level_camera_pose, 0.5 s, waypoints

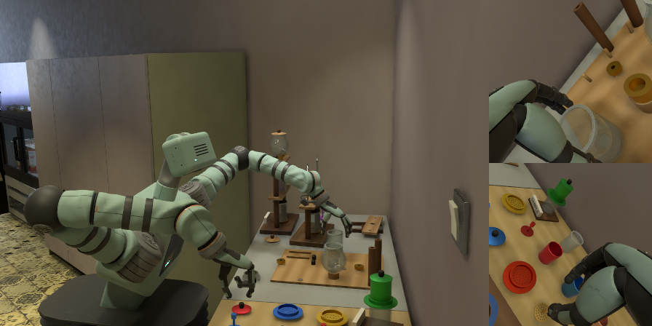R -26 499 1046, 0 100 2, 100 0 6, 19, tips 13 18 104, 13 61 105, 5 37 62. L 300 603 1719, 0 100 0, -94 0 33, 72, tips 13 3 105, 18 -81 105, 3 -82 105. Base. Camera 697, -1 20 98, 100 3 0
R494625512500600502600500506019t500500500i500500500m500500500 L575651680500600500406500533072t500500500i500500500m500500500 B500500500

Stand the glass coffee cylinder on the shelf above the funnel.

L575651680500600500406500533061t500495500i500507500m500507501
